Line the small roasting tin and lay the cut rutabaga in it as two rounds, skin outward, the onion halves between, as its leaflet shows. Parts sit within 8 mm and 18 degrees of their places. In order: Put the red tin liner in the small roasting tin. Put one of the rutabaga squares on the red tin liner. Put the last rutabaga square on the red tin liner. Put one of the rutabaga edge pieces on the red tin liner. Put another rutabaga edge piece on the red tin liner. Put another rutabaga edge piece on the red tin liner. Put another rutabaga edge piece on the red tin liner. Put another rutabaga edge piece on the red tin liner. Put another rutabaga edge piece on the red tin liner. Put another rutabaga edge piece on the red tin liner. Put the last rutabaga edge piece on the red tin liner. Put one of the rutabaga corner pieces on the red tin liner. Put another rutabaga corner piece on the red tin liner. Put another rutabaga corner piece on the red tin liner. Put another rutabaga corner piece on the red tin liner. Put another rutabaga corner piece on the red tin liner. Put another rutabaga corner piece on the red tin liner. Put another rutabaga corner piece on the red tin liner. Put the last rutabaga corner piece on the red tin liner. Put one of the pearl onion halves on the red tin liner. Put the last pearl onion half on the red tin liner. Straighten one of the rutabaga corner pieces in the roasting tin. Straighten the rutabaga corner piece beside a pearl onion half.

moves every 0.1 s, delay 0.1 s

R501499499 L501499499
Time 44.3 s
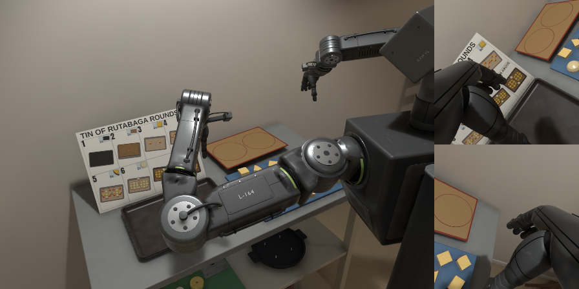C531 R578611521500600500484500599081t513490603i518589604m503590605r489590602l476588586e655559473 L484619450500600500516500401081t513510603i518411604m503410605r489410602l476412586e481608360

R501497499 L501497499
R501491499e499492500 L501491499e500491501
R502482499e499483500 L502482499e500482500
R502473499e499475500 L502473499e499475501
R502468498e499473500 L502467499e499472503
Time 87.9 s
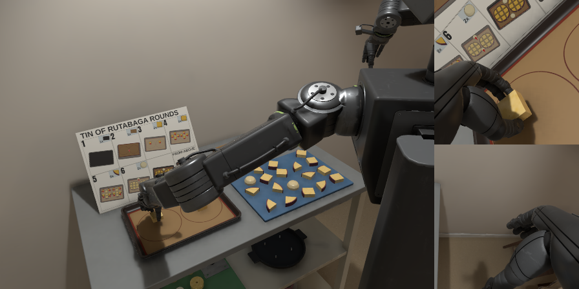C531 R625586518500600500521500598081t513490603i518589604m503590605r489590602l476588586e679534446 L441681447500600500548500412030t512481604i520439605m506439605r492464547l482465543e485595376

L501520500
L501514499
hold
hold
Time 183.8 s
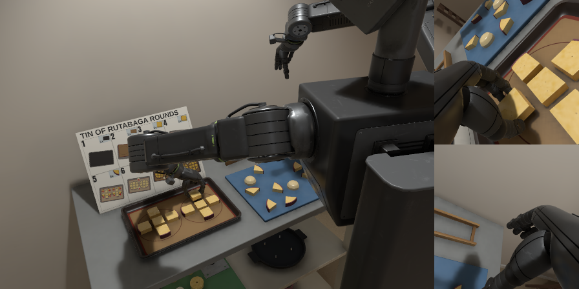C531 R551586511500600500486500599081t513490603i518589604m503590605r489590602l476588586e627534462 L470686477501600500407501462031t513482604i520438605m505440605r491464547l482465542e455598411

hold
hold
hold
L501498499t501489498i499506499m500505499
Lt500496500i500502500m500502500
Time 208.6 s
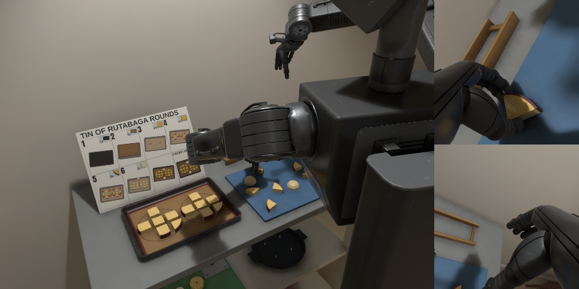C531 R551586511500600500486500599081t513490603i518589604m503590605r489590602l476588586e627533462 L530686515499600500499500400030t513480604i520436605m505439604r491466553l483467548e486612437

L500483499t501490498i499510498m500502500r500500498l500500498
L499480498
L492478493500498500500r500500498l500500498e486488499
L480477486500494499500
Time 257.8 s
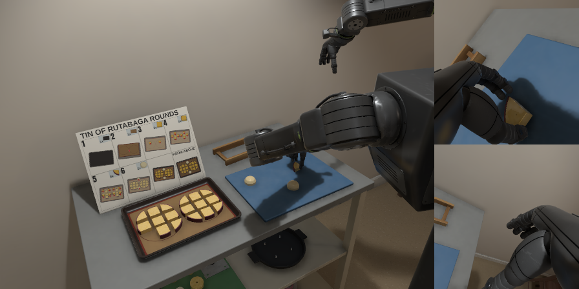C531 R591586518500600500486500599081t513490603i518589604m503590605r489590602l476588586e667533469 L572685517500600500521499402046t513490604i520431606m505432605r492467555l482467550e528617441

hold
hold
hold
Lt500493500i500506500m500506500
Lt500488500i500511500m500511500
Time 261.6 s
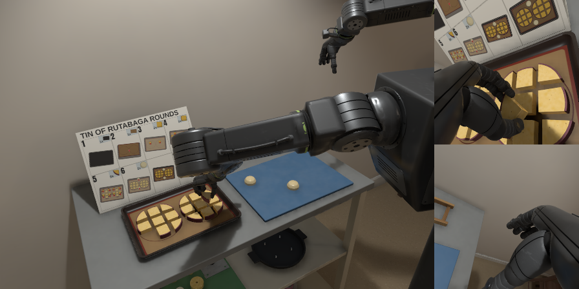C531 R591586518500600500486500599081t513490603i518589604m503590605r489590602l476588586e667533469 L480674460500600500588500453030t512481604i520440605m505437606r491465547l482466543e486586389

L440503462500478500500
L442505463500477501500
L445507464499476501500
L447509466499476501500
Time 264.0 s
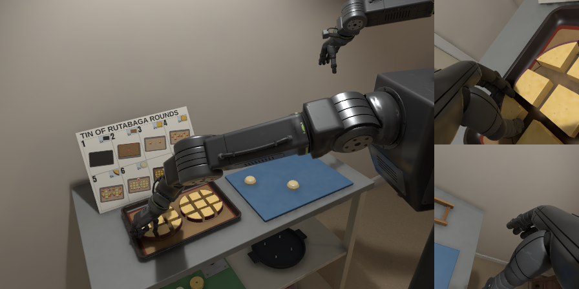C531 R591586518500600500486500599081t513490603i518589604m503590605r489590602l476588586e667533469 L435687433500600499598500517030t512481604i520440605m505437606r491465547l482466543e487591390

hold
hold
hold
L501498500t501494499i499502500m500505499
Lt500499500i500500501m500501500
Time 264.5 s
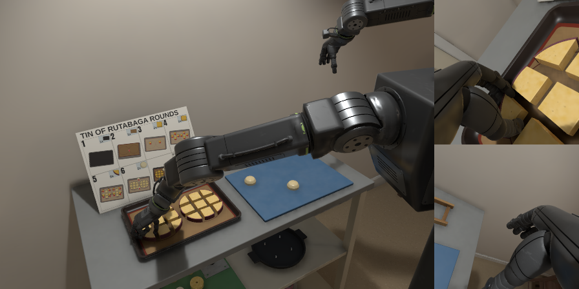C531 R591586518500600500486500599081t513490603i518589604m503590605r489590602l476588586e667533469 L436688433500600499598500517030t512481604i520440605m505437606r491465547l482466543e488592390

Lt500501500i500499500m500499500
L501497499t500501500i500498500m500498500
L501492499t500502500i500497500m500498500
L501486499t500502500i500497500m500498500
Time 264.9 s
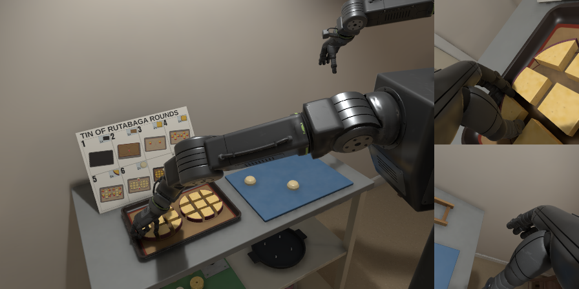C531 R591586518500600500486500599081t513490603i518589604m503590605r489590602l476588586e667533469 L436688433500600499598500517033t513483604i520439606m505435606r491465547l482466543e487592390

L501481499
L504479501500501500500t500502500r500500501l500500501
L513477507500504500500m500501500r500502502l500501503
L522476514500509500500r500501505
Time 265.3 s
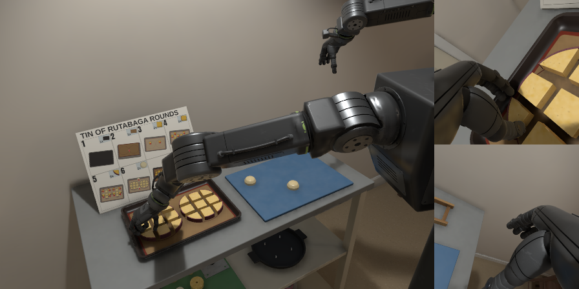C531 R591586518500600500486500599081t513490603i518589604m503590605r489590602l476588586e667533469 L436683433500600499599500517038t513485604i520436606m505433606r491465548l482466543e487588388

L529480519501515500500l501501505
L532486521501520500500r500500503
L534491523501524500500m501501499
L536493524500525500500r500500502
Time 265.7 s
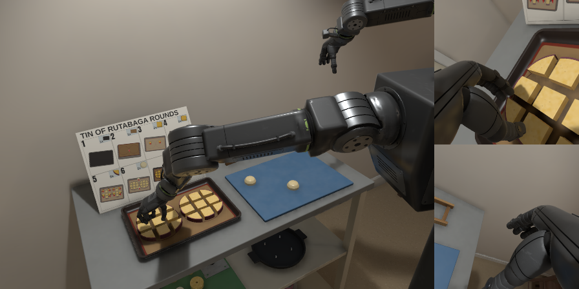C531 R591586518500600500486500599081t513490603i518589604m503590605r489590602l476588586e667533469 L443676439500600500600500503038t513486604i520436606m505434606r491466552l482467548e486582385

L541494528500525500500l500500501
L547494532501525499500l500500501
L553495537501525499500r500500502
L557496539501524499500
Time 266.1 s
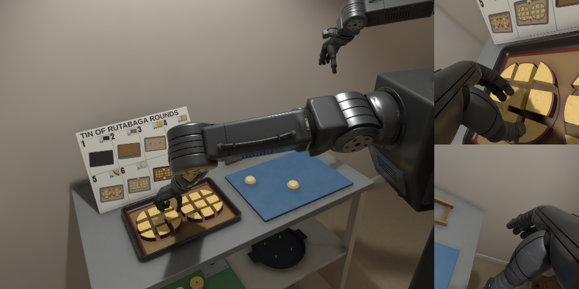C531 R591586518500600500486500599081t513490603i518589604m503590605r489590602l476588586e667533469 L456675448499600500597500475038t513486604i520436606m506435605r491466554l482467549e486581385

L558497540500524500500
L555497538500524500500
L553498537500525500500
L551499535500525500500
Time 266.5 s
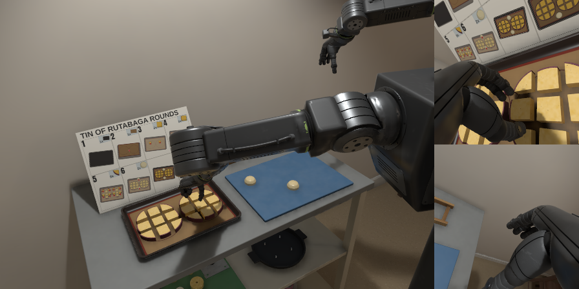C531 R591586518500600500486500599081t513490603i518589604m503590605r489590602l476588586e667533469 L474674461500600500586500449038t513486604i520436606m506435605r491466556l482467550e486585388

L550500534501525500500
L550500534501525499500e505517519
L549501534501525499500
L549501534500525499500
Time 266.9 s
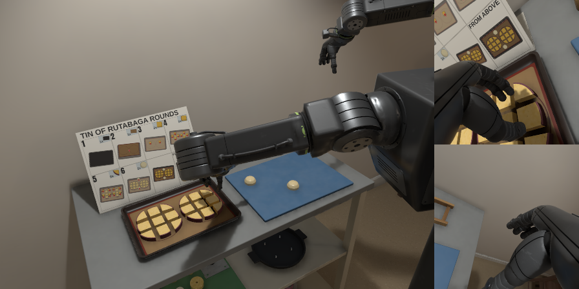C531 R591586518500600500486500599081t513490603i518589604m503590605r489590602l476588586e667533469 L490674473500600500568500427038t513486604i520436606m506435605r491466556l482467550e487591393

L549503534500525500500
L549504534500525500500
L549505534501525500500
L548505532501524500500
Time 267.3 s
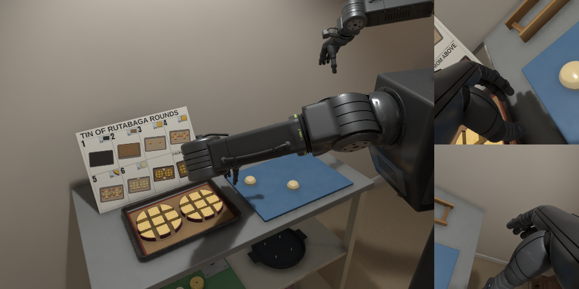C531 R591586518500600500486500599081t513490603i518589604m503590605r489590602l476588586e667533469 L506675484500600499545499411038t513486604i520436606m506435605r491466556l482467550e490597400

L543505528501521500500
L535503523501517500500
L522502514500511500500
L511500507
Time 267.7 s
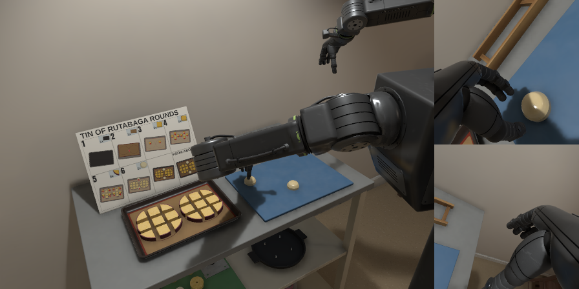C531 R591586518500600500486500599081t513490603i518589604m503590605r489590602l476588586e667533469 L521677495500600500521500402038t513486604i520436606m506435605r491466556l482467550e495603409

hold
L502499499
hold
hold
L502505499501500500500t500505500i499494500m500495500
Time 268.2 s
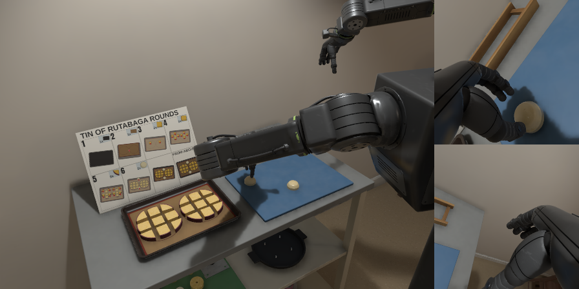C531 R591586518500600500486500599081t513490603i518589604m503590605r489590602l476588586e667533469 L523677496500600500516500401038t513486604i520436606m506435605r491466556l482467550e495604411

L502510498t500507500i499492500m500493500
L502516498t500507500e505506504
L501518498
L501519499
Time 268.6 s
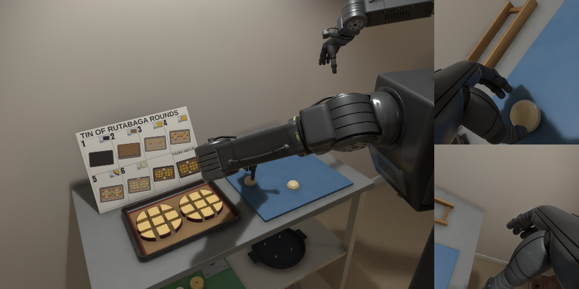C531 R591586518500600500486500599081t513490603i518589604m503590605r489590602l476588586e667533469 L523680496500600500516500401050t512492605i520429606m506429605r491466556l482467550e496605411

L501519499
L501513499
L501507499
hold
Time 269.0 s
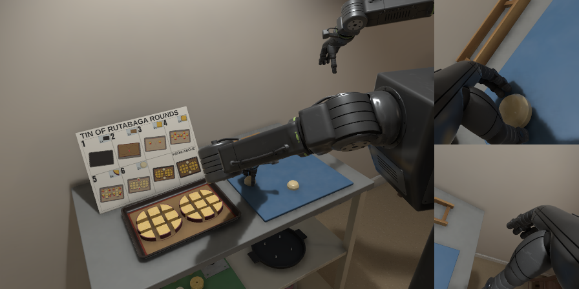C531 R591586518500600500486500599081t513490603i518589604m503590605r489590602l476588586e667533469 L523686496500600500516500401052t512493604i519428606m506428605r491466556l482467550e498608412

hold
hold
Lt500494500i500504500m500505500
Lt500488500i500510500m500511500
Li500511500m500511500
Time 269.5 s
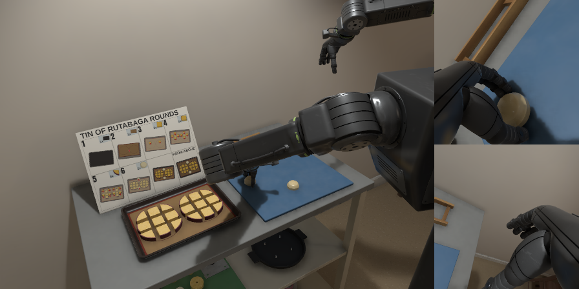C531 R591586518500600500486500599081t513490603i518589604m503590605r489590602l476588586e667533469 L523687496500600501516500401051t512493605i519429606m506429605r491466556l482467550e498608412

Lt500498500i500500499m500501500
Lt501494499i500499499m500501499r500500499l500500499
Lt501489498i500501499m499503498r500500497l501500498
Li500504500
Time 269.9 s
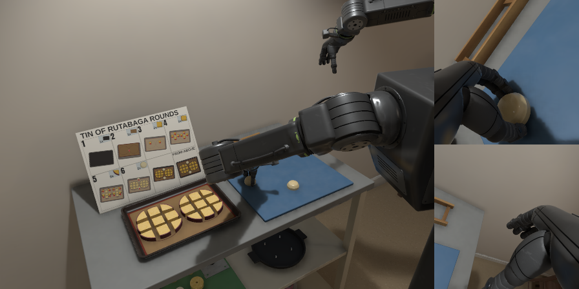C531 R591586518500600500486500599081t513490603i518589604m503590605r489590602l476588586e667533469 L523687496500600501516501401041t513487605i520433605m506433605r491466555l482467549e498608412

Lm500506499l501500498
L501496499t500489499i499507500m500508499r500500498l501500498
L501490499r500500498
L501484499t500491499i500506499m500507499r500500498l500500498
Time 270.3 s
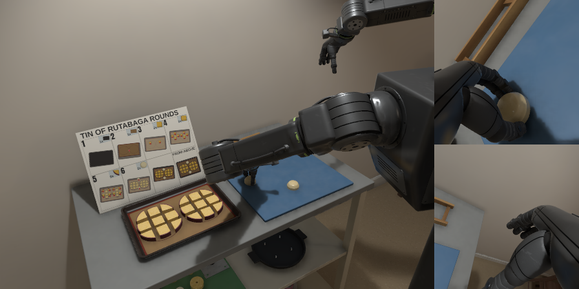C531 R591586518500600500486500599081t513490603i518589604m503590605r489590602l476588586e667533469 L523687496500600501516500401039t513486604i520434605m505434605r491466553l483467547e498608412

L501481499t500492498i500503499m500505499r500500498l500500498
L495479497500499500500r500500498
L485478494500498500500t500491499r500500498l500499498
L469478490500494500500r500499498
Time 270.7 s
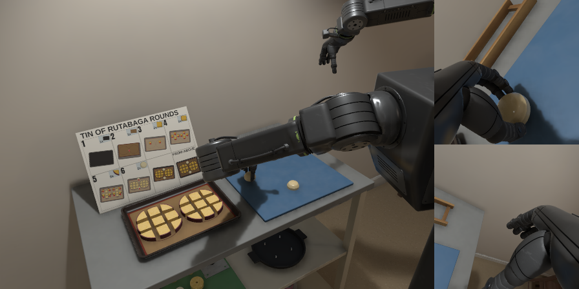C531 R591586518500600500486500599081t513490603i518589604m503590605r489590602l476588586e667533469 L523682496500600501517501401039t513487604i520435605m505435605r492467550l482467545e497606411

L455481485499488500500
L444485482499483500500
L438489480499481500500
L436492480500481500500
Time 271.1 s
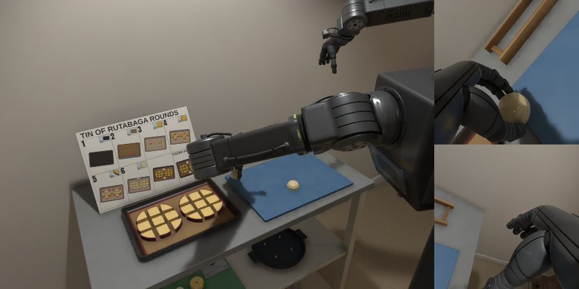C531 R591586518500600500486500599081t513490603i518589604m503590605r489590602l476588586e667533469 L508675492500600500530500405039t513487605i520435605m505435605r492466548l482466544e492600405

L436495480500482501500
L436497480500482501500
L436499480500482501500e495487491
L436501479500482500500
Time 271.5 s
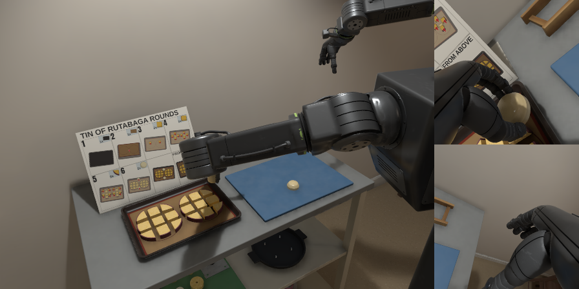C531 R591586518500600500486500599081t513490603i518589604m503590605r489590602l476588586e667533469 L486674485500600500549500413039t513487605i520435605m505435605r492466548l482466544e489594399

L436503480500482500500
L438508480500483500500t500489498i499504500m500506499r500499499l500499499
L439514481500483501500t500488498i499505500
L446517482500485501500t500487498m500507499
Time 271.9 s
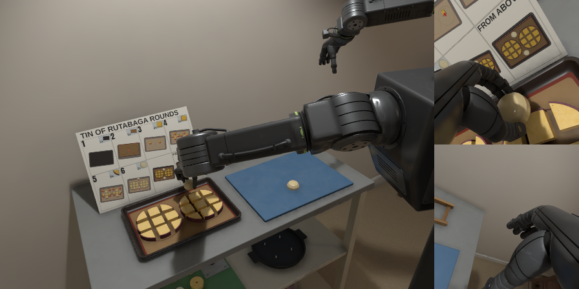C531 R591586518500600500486500599081t513490603i518589604m503590605r489590602l476588586e667533469 L467675480501600500564499423039t513487605i520435605m505435605r492465548l482466543e488592397

L457517485500488501500t500488498r500499499
L471512489500491501500m500507498
L485506494
hold
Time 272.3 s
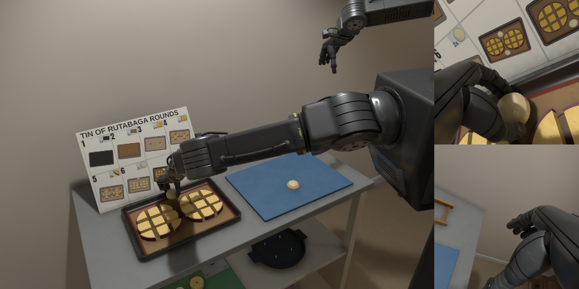C531 R591586518500600500486500599081t513490603i518589604m503590605r489590602l476588586e667533469 L451681475501600500575499433039t512486604i519435605m505434605r492464547l482465543e489595399

Lt500490499m500506499
Lt500492499i500503500m500505499
hold
L501501499
